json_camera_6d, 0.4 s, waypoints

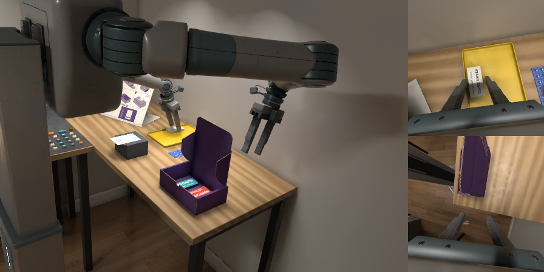R 169 49 1191, -35 92 19, 69 12 71, 66. L -156 -54 1834, 17 78 60, 63 38 -68, 57. Base. Camera 766, 10 -90 -42
{"right": {"position": [0.169, 0.049, 1.191], "rotation": [-0.630, -0.379, 0.678, 0.692, 0.122, 0.711], "gripper": 0.066}, "left": {"position": [-0.156, -0.054, 1.834], "rotation": [0.755, -0.492, 0.433, 0.633, 0.378, -0.675], "gripper": 0.057}, "base": [0.000, 0.000, 0.000]}

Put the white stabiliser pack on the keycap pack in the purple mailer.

{"right": {"position": [0.168, 0.049, 1.191], "rotation": [-0.630, -0.379, 0.678, 0.692, 0.122, 0.711], "gripper": 0.066}, "left": {"position": [-0.150, -0.041, 1.830], "rotation": [0.755, -0.493, 0.431, 0.633, 0.380, -0.674], "gripper": 0.057}, "base": [0.000, 0.000, 0.000]}
